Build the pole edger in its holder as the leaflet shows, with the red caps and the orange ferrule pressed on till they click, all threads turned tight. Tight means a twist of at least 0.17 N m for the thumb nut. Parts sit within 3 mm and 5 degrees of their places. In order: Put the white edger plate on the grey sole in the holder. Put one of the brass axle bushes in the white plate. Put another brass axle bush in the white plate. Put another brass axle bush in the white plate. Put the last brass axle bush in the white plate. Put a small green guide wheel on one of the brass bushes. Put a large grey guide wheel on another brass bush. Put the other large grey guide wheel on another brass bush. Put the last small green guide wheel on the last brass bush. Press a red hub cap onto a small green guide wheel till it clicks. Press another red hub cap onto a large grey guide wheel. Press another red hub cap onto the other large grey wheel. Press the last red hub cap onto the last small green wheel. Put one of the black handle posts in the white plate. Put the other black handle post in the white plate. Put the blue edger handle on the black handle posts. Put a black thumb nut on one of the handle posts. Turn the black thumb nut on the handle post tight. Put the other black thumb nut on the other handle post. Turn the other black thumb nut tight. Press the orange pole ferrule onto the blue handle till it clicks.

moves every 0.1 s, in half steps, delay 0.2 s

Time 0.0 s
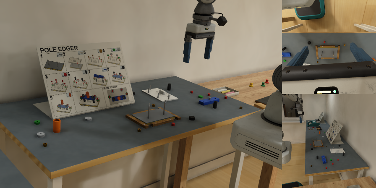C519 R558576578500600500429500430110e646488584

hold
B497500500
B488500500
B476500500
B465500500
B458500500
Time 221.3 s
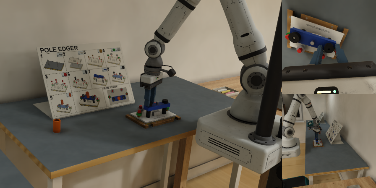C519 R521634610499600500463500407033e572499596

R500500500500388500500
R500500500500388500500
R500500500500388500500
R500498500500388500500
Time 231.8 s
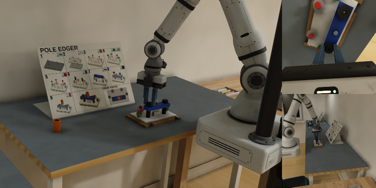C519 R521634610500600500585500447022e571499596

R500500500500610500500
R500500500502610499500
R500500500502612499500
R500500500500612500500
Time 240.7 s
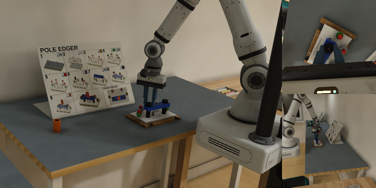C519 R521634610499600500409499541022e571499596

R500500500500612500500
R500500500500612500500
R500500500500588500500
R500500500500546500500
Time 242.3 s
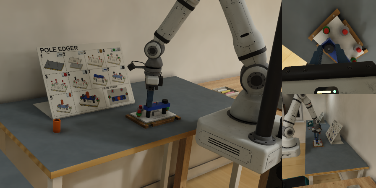C519 R521634610499600500496500600033e571499596

R502500499500432500500
R500500500500400500500
R500500500500390500500
R500500500500390500500
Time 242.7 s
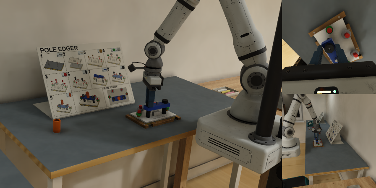C519 R521634610499600500465499594033e571499596

R500500500500388500500
R500498500500388500500
R500500500500388500500
R500500500500388500500
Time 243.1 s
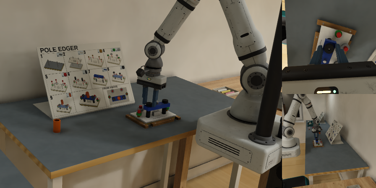C519 R521634610499600500409499540033e571499596

R500500500500388500500
R500498500500390500500
R500500500500390500500
R500500500502388499500
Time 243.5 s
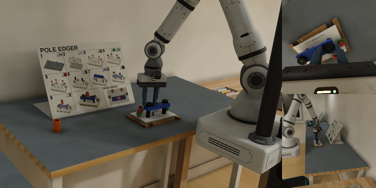C519 R521634610499600500407499462033e571499596

R500500500502388499500
R500500500500388500500
R500500500500388500500
R500500500500390500500
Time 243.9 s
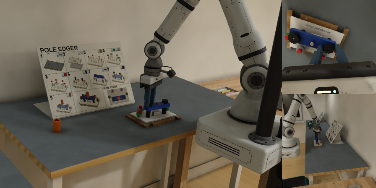C519 R521634610499600501463500407033e571499596

R502500499500390500500
R500498500500388500500
R500498500500388500500
R500500500500388500500
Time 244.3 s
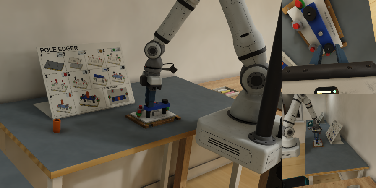C519 R521634609499600500540500409033e571499596

R500500500500388500500
R501500502500388500500
R500500500500390500500
R500500500500390500500
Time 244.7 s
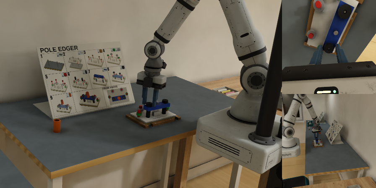C519 R521634610500600500594500466033e571499596

R500500500501388502500
R500500500501388502500
R502498499500388500500
R500498500500412500500
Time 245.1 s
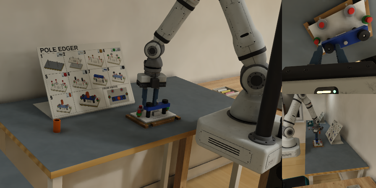C519 R521634610499600500590501544033e571499596

R500500500500456500500
R500500500500488500500
hold
R500500500500500500467
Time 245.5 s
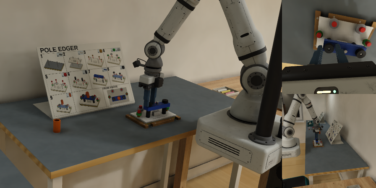C519 R521634610499600500558500582033e571499596

hold
hold
hold
hold
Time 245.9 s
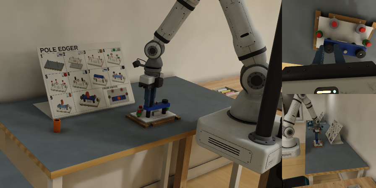C519 R521634610500600500558500582024e571499596

hold
R500500500500524500500
R500500500500564500500
R500500500500594500500
R500500500500604500500
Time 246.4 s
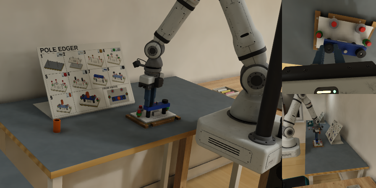C519 R521634610500600500562500578023e571499596

R500500500500606500500
R500500500500606500500
R500500500500606500500
R500500500500606500500
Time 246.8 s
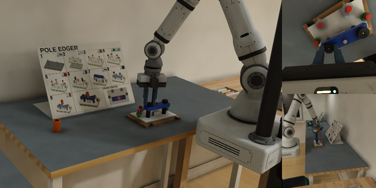C519 R521634610500600500598500519023e571499596

R500500500500606500500
R500500500500606500500
R500500500500606500500
R500500500500606500500
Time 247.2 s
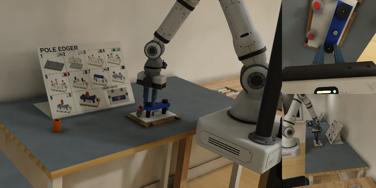C519 R521634610500600500584500446023e571499596

R502500499500606500500
R502500499500606500500
R500500500500604500500
R500500500500604500500
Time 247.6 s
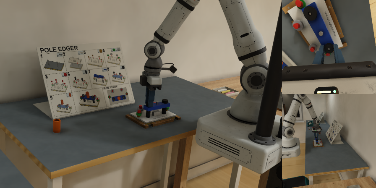C519 R521634610500600500523500403023e571499596

R500500500500606500500
R500500500500606500500
R500500500500606500500
R500500500500606500500
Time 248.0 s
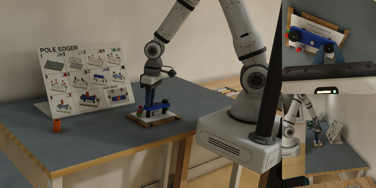C519 R521634610500600500450500413023e571499596

R500500500500606500500
R500500500500606500500
R500500500500606500500
R500500500500606500500
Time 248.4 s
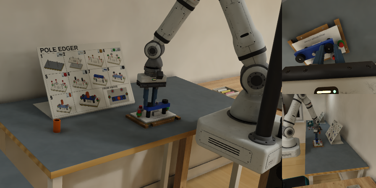C519 R521634610500600500404500472023e571499596

R500500500500596500500
R500500500500582500500
R500500500500564500500
R500500500500548500500
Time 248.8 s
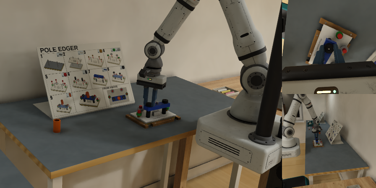C519 R521634610500600500410500544022e571499596

R500500500500530500500
R500500500500514500500
hold
hold
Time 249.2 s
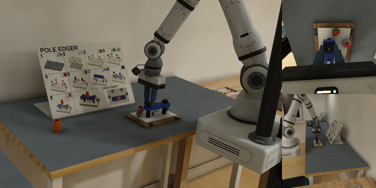C519 R521634610500600500431500572022e571499596

R500500500500502500511
hold
hold
hold
R499492498
